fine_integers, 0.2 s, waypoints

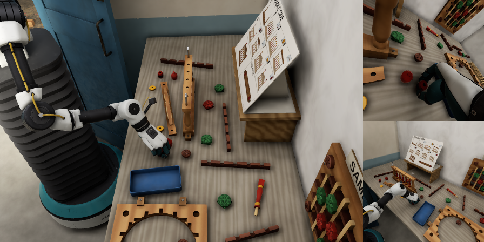R 305 -571 20, 0 0 -100, 35 -94 0, 22, tips 15 28 124, 24 64 126, 7 65 125, -10 41 60, -22 40 54. Base. Camera 13 -1303 1024, 33 60 -73, 84 -54 -6
30456,-57113,1982,30897,5656,-13,2197,1496,2783,12428,2414,6444,12571,657,6515,12528,-999,4138,5973,-2162,4035,5415,0,0,0

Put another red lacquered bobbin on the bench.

30481,-57230,2085,30884,5650,-13,2118,1549,2670,12428,2417,6493,12568,657,6563,12525,-964,4193,5950,-2051,4038,5566,-24,-3,-7
